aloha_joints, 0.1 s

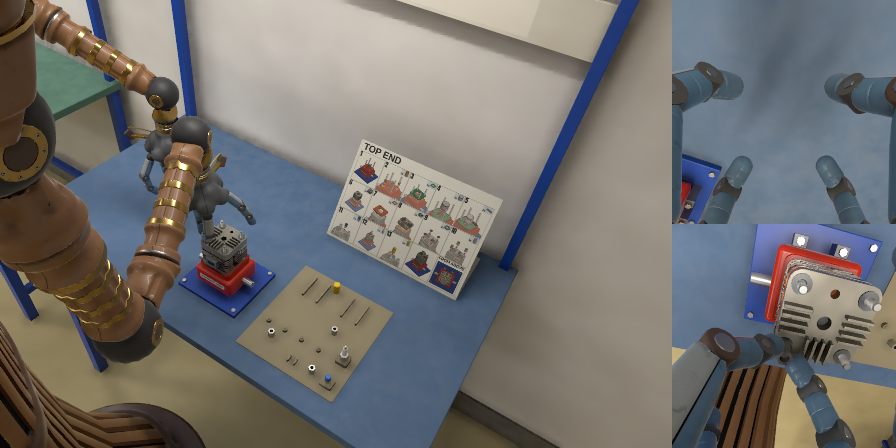R joints -21 7 -25 104 3 -110 149, 438 102 186, 0 0 -100, -21 -98 0, 9, tips 0 -14 178, 119 0 176, 1 14 178, -116 0 177. L joints 72 70 -129 103 57 -60 -43, 499 396 115, 0 0 -100, -1 100 0, 101, tips 0 60 179, 61 0 179, 0 -60 179, -60 0 179. Torso joints 692. Base. Camera 72 -745 1108, 49 52 -69, 78 -62 9
[1.265, 1.216, -2.254, 1.797, 0.995, -1.050, -0.743, 0.52, 0.000, 0.060, 0.179, 0.061, 0.000, 0.179, 0.000, -0.060, 0.179, -0.060, 0.000, 0.179, -0.365, 0.118, -0.439, 1.820, 0.049, -1.921, 2.600, 0.04, 0.000, -0.014, 0.178, 0.119, 0.000, 0.176, 0.001, 0.014, 0.178, -0.116, 0.000, 0.177, 0.692, 0.000, 0.000, 0.000]

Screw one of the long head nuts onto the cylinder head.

[1.265, 1.216, -2.254, 1.798, 0.995, -1.050, -0.742, 0.52, 0.000, 0.060, 0.179, 0.062, 0.000, 0.179, 0.000, -0.060, 0.179, -0.060, 0.000, 0.179, -0.370, 0.116, -0.434, 1.821, 0.047, -1.921, 2.657, 0.00, 0.000, -0.015, 0.178, 0.120, 0.000, 0.176, 0.002, 0.014, 0.178, -0.116, 0.000, 0.177, 0.692, 0.000, 0.000, 0.000]
